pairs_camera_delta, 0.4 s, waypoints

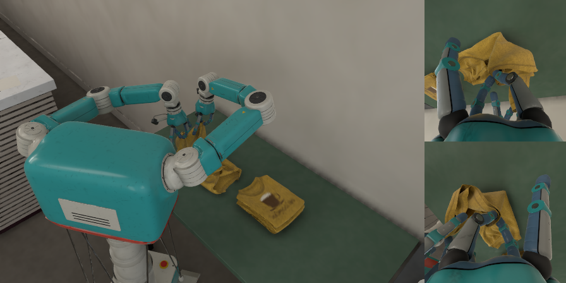R -40 -83 1540, -12 69 72, 89 39 -23, 0, tips 0 -5 124, 83 0 119, 0 7 122, -83 0 119. L -129 -23 1474, 15 78 61, -89 -16 43, 0, tips 0 3 123, 75 0 122, 0 -9 121, -75 0 122. Base. Camera 1929, -1 -74 -67

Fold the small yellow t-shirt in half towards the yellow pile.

R: position x=+14 y=+9 z=-15 rotation rx=+0.0 ry=-0.9 rz=+1.0 thumb thumb_x=+0 thumb_y=+25 thumb_z=-21 index index_x=+2 index_y=+0 index_z=-2 middle middle_x=+0 middle_y=-32 middle_z=-29 ring ring_x=-3 ring_y=+0 ring_z=-2 | L: position x=+15 y=+9 z=-14 rotation rx=-0.4 ry=+0.5 rz=-0.6 grip=+1 thumb thumb_x=+0 thumb_y=-25 thumb_z=-20 index index_x=+1 index_y=+0 index_z=+0 middle middle_x=+0 middle_y=+32 middle_z=-25 ring ring_x=+0 ring_y=+0 ring_z=+0 | base forward=+0 left=+0 turn_left=+0.0
